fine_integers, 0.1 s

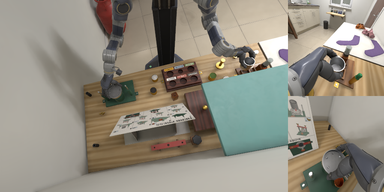R 470 -299 127, 17 19 -97, 75 -66 0, 90, tips 15 -5 125, 24 99 125, 6 99 125, -10 43 56, -22 42 51. L 270 501 120, 43 54 -72, 79 -62 0, 50, tips 16 -15 124, 24 -79 125, 7 -81 125, -10 -43 55, -22 -42 51. Base. Camera 777 54 999, -30 -17 -94, -8 98 -16
47018,-29948,12747,-27451,-12397,-3593,8956,1539,-539,12456,2371,9946,12520,574,9889,12540,-1039,4333,5556,-2200,4186,5070,26996,50099,11992,-23800,-11553,-9598,5020,1559,-1463,12431,2398,-7905,12542,650,-8060,12541,-990,-4300,5550,-2169,-4182,5073,0,0,0

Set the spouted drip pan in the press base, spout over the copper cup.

47044,-29863,10891,-27324,-12626,-3560,7462,1638,2893,12606,2288,8202,12737,613,8157,12523,-1062,4364,5542,-2155,4184,5063,27003,50084,12024,-23796,-11552,-9604,3550,1798,-4461,11733,2279,-6391,12251,603,-6550,12128,-1004,-4330,5533,-2128,-4181,5069,6,-1,0
